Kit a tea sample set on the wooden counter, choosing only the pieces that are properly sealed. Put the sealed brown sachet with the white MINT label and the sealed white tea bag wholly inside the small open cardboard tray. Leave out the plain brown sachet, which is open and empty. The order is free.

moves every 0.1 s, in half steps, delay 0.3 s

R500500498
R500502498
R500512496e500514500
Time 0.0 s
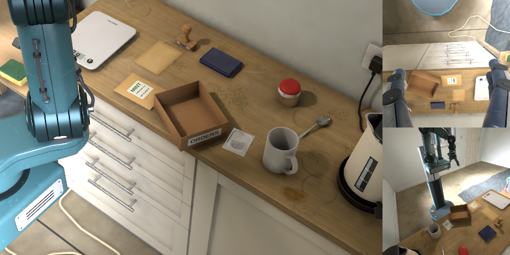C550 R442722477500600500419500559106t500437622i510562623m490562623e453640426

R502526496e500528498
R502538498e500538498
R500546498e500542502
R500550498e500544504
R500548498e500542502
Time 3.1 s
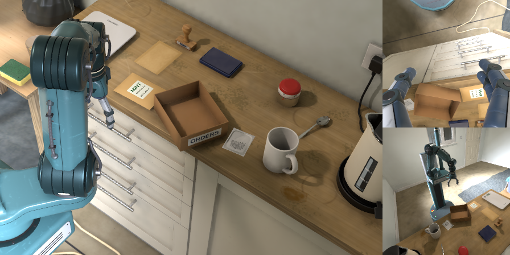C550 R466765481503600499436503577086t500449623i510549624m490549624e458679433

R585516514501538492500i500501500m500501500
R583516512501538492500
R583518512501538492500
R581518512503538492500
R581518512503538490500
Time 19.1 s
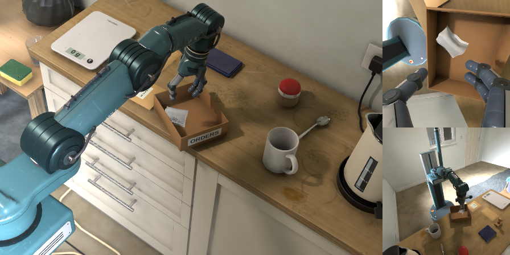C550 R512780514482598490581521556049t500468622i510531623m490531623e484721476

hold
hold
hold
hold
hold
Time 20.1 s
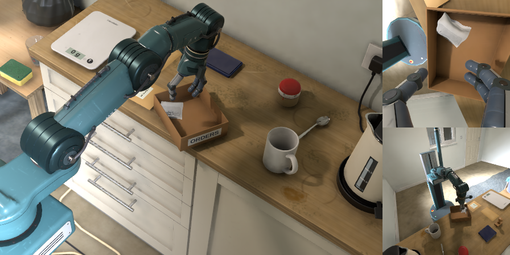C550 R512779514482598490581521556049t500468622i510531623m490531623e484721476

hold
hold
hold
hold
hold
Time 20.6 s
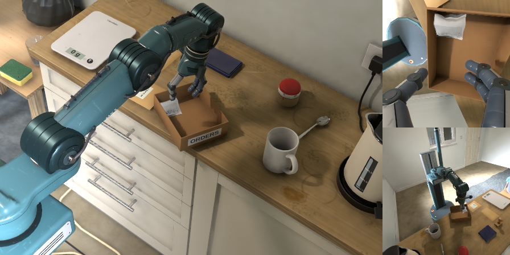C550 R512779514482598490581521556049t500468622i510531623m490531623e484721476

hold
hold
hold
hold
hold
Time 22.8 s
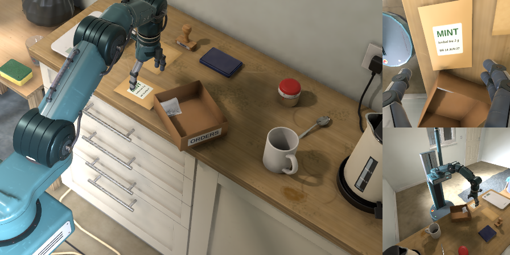C550 R483789539498600499558502581096t500445623i510555623m490554623e462716488

R500514496502500500500
hold
R500498496
hold
hold
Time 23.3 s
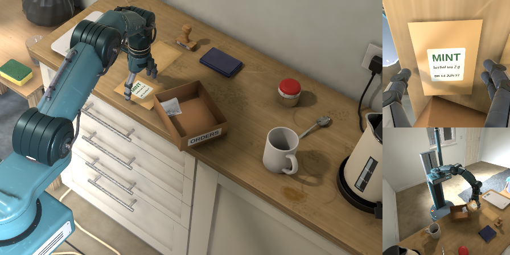C550 R482800540500600501554499584096t500445623i510555623m490555623e462720490

hold
hold
R502498498
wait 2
R500498496
hold
R500500496
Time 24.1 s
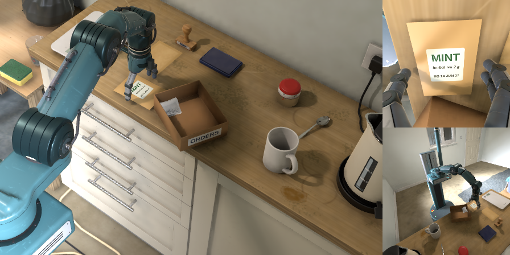C550 R482800540500600501554499584096t500445623i510555623m490555623e462720490

R500502496
R500506498
R500506498500502500500
R500506498
R502506498
R502508496
R500508496
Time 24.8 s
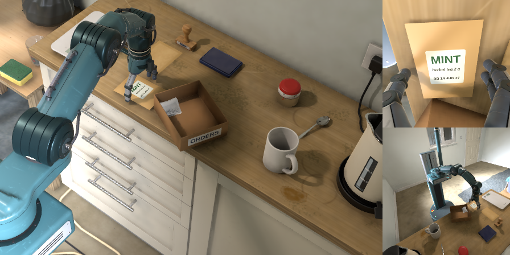C550 R482802540500600501555499583096t500445623i510555623m490555623e462722490

R500506496
R500506498
R500508496
R500498496
hold
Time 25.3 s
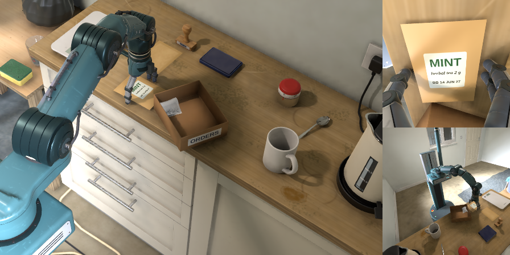C550 R482804540500600501555499583096t500444622i510555623m490555623e462723491

hold
hold
hold
hold
Rt500504500i500496500m500496500
Rt500512500i500488500m500488500
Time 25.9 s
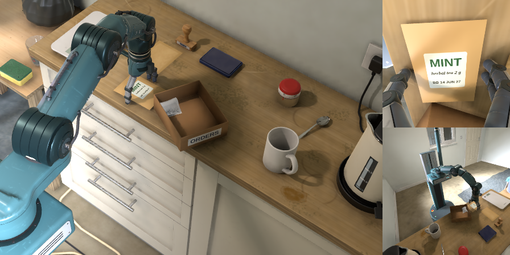C550 R482804540500600501555499583096t500444622i510555623m490555623e462723491

Rt500512500i500488500m500488500
R502498498t500510500i500488500m500488500
Rt500507500i500488500m500488500
Rt500506500i500488500m500488500
Rt500507500i500488500m500488500
Rt500508500i500488500m500488500
Rt500510500i500488500m500488500
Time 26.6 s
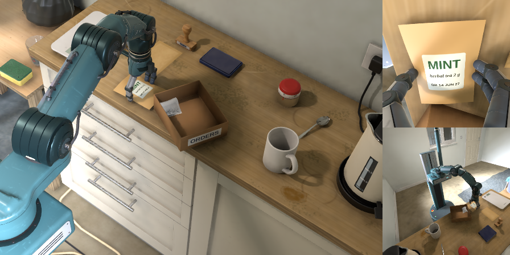C550 R482803540500600501555499584068t500456622i510538623m490538623e462723491

Rt500510500i500488500m500488500
Rt500510500i500488500m500488500
Rt500512500i500495500m500495500
Rt500512500i500495500m500495500
Rt500512500
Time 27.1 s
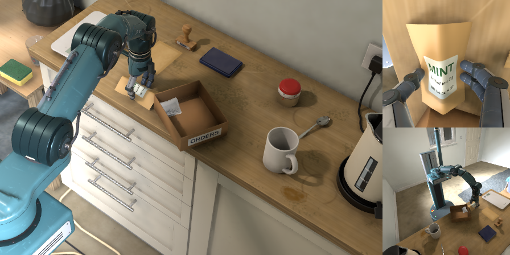C550 R482803540500600501555499583041t500466622i510522623m490522623e462723491

Rt500501499
Rt500504498i500493498m500493498
Rt500505498i500492498m500492498
hold
hold
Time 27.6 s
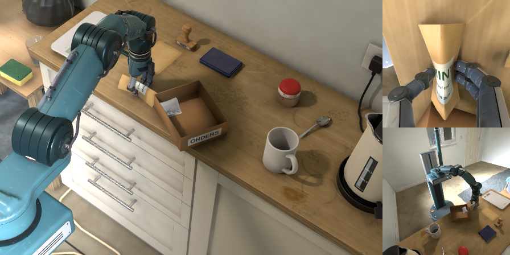C550 R482803540500600501555499583023t500478622i510516623m490516623e462723491

Rt500503500i500497500m500497500
Rt500503500i500497500
Rm500497500
Rm500498500
Rt500500501i500499500m500499500
hold
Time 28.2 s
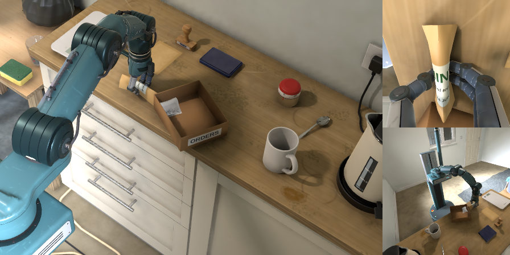C550 R482803540500600501555499583008t500485621i510507622m490507622e462723491

Rt500499501i500500501
R500498496m500500501
R500496496
hold
R500496498
R500492498i500499500
R500486496
R500476496
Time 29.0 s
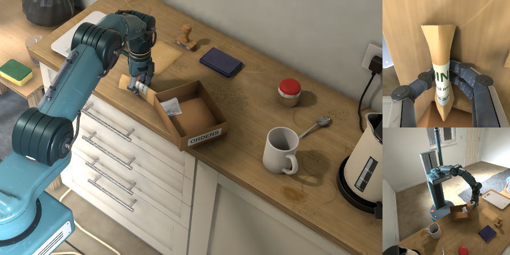C550 R482803540500600501555499584010t500483622i510508623m490508623e462723491

R500456496
R502438496
R515426487500506496500
R532426476502512494500
R555448462505520492500
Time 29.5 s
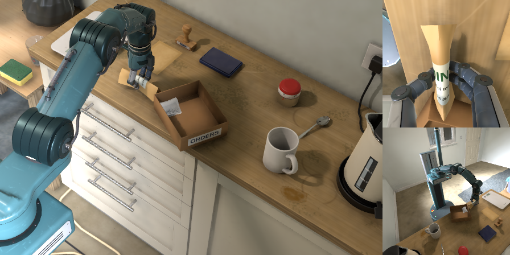C550 R482794540500600501555499584010t500483622i510507623m490508623e461717489

R573476452507528487500
R577494450509532485500
R573500452511532487500
R573502452511532487500
R575504452511530487500
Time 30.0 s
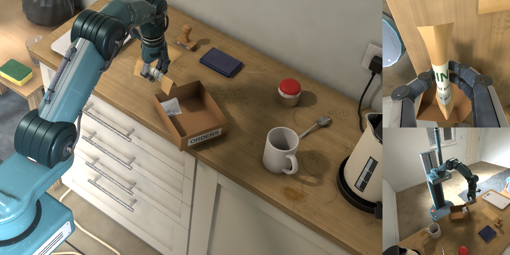C550 R497783531511599505570489570010t500483622i510507623m490508623e466706480

R571504455511526489500
R567502457511522491500
R550500466508516493500
R530500478504508496500
R513500489
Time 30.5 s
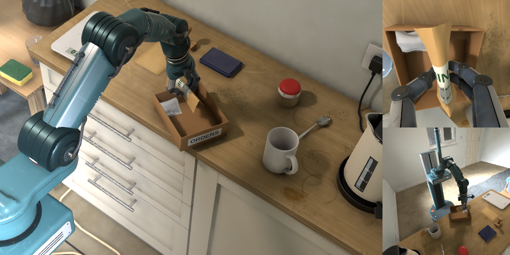C550 R517784520523597512584475548010t500483622i510507623m490508623e473702472

hold
R500498498
hold
hold
hold
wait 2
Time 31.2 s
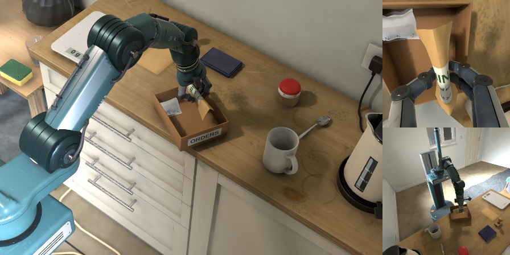C550 R521784517525596512585472544010t500483622i510507623m490508623e475702471

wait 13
R500512496
R500530496
R500548496
R500556498502502502500
R500552498
R502542496
R500526496
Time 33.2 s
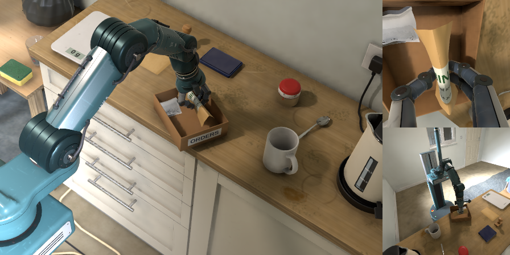C550 R521792517525596512585473544010t500483622i510507623m490508623e476704472

R500514498
R500506498
hold
hold
hold
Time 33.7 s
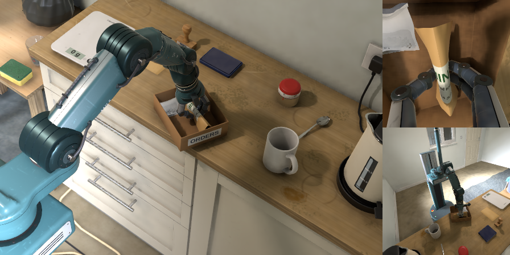C550 R521801517524596513586473543010t500483622i510507623m490508623e479710475

hold
Rt500496500i500506500m500505500
Rt500489501i500516501m500516501
Rt500485500i500523500m500522500
Rt500488500i500519500m500519500
Rt500489499
Rt500491500
Rt500492500
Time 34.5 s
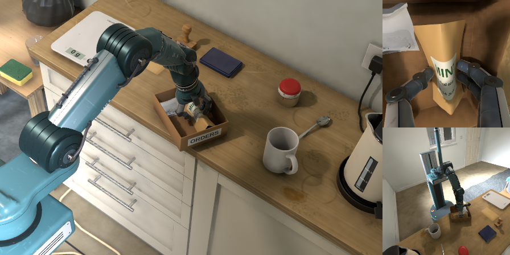C550 R521800517524596513586473543039t500473622i510526624m490526624e479710475

R498500496t500493501
R496492496t500493501
R496478494
R494454494t500499500
R489434491t500503500
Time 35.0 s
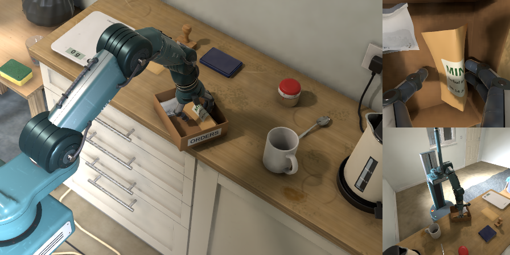C550 R521800517524596513586473543052t500465622i510531623m490531624e478709474

R485418491498500504500t500504500
R483408489495500508500
R476410480493500513500t500502500
R467420466491500517500
R456440449489500519500
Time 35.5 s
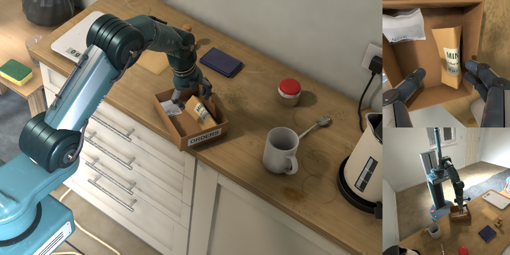C550 R518782515522597511586476544051t500466622i510531623m490531624e474699469

R445458434489500519500
R440468426491500519500
R440474428491500517500
R454480443493500513500
R469488460495500508500
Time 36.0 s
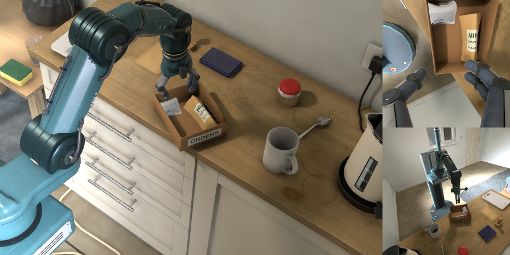C550 R505767501507600504589492545050t500467622i510531623m490532624e467687458

R484494479
hold
hold
hold
hold
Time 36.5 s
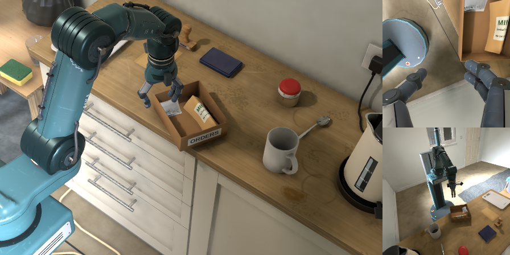C550 R497764493501600500589499546050t500467622i510531623m490532624e463683453

hold
hold
hold
hold
hold
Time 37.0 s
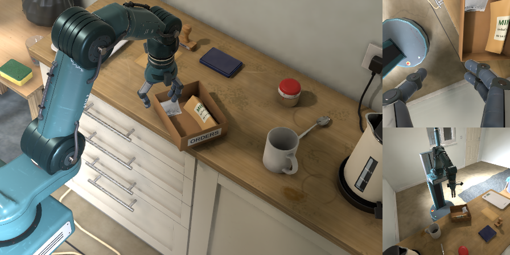C550 R497764493500600500589500546050t500467622i510531623m490532624e463683453

hold
hold
hold
hold
hold
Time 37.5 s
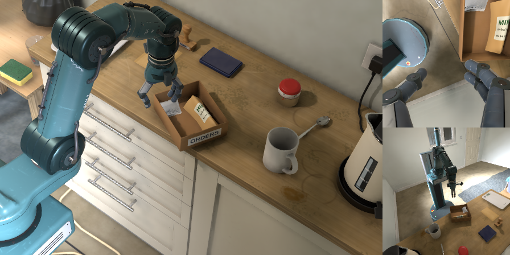C550 R497764493500600500589500546050t500467622i510531623m490532624e463683453

done
